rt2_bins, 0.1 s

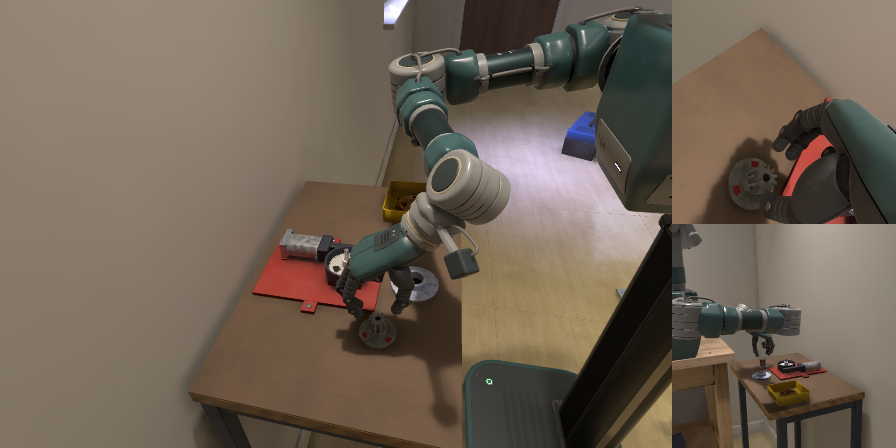R 422 226 71, 0 0 -100, 99 13 -1, 40, tips 15 20 124, 24 74 125, 6 74 126, -10 40 66, -21 40 59. Base. Camera 372 604 521, 21 -76 -61, -97 -22 -6

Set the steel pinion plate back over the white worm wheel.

0 128 128 123 128 128 128 149 128 128 128 128 128 128 128 128 128 128 128 128 128 128 128 128 128 128
